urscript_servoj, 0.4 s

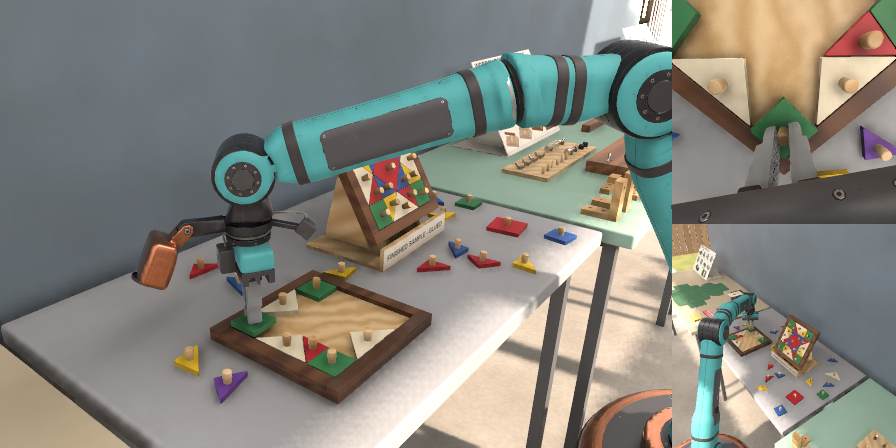R joints -34 26 80 0 74 -15, 757 467 47, 0 0 -100, -75 66 0, 11. Base. Camera 268 1106 526, 44 -81 -39, -88 -48 1
servoj([-0.5908, 0.4462, 1.3974, -0.0021, 1.3000, -0.2588])
rq_move(228)
set_base([0.000, 0.000, 0.0000])

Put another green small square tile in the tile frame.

servoj([-0.5907, 0.4498, 1.4094, -0.0020, 1.2832, -0.2589])
rq_move(255)
set_base([0.000, 0.000, -0.0001])
